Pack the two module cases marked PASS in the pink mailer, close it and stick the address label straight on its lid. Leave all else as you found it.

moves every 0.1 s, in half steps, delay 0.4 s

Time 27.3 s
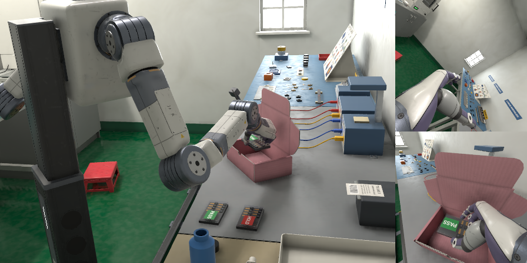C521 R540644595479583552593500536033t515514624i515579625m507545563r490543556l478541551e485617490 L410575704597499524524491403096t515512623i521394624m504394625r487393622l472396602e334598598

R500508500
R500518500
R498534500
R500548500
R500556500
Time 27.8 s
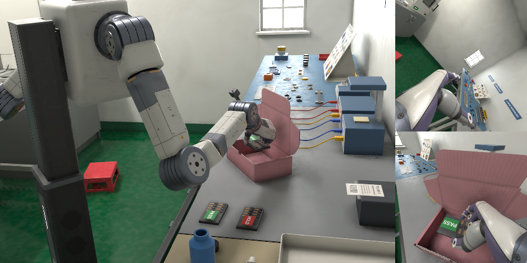C521 R540644596480583552594500535033t515514624i515579625m507545563r490543556l478541551e484617491 L410575704597499524524492403096t515512623i521394624m504394625r487393622l472396602e334598598

R500558498500502500500
R498550498
R498538500
R500524500
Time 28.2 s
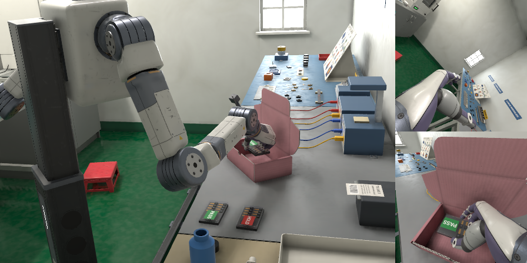C521 R540652596480583552594500535033t515514624i515579625m507545563r490543556l478541551e482618492 L410575704597499524524492403096t515512623i521394624m504394625r487393622l472396602e334598598

R502514500
hold
hold
hold
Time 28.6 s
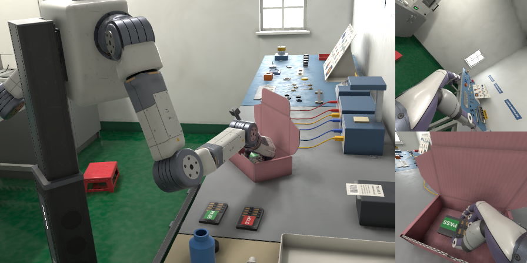C521 R540662596480583553594500535033t515514624i515579625m507545563r490543556l478541551e480619493 L410575704597499524524492403096t515512623i521394624m504394625r487393622l472396602e334598598

Rt501511499i501489499
R500500500t500501500i500499500
Rt500498500i500502500
Rt500496500i500504500
Rt500490500i500510500m500499503r500499502l500499501
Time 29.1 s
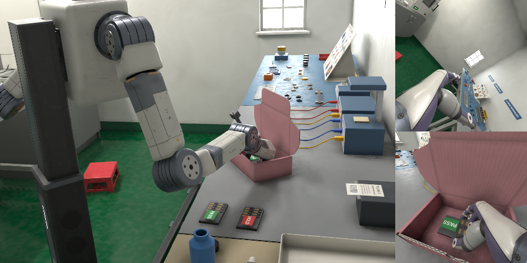C521 R540662596481583553594500535036t515512624i515581625m507545563r490543556l478541551e480619493 L410575704597499524524492403096t515512623i521394624m504394625r487393622l472396602e334598598

Rt500484500i500517500m500499506r500496503l500499504
Rt500488500i500512500r500499505l500499503
Rm500500506r500499503l501499505
Rm500500506r500501505l501499504
Rr500499505l501499504
R500494500r500499505
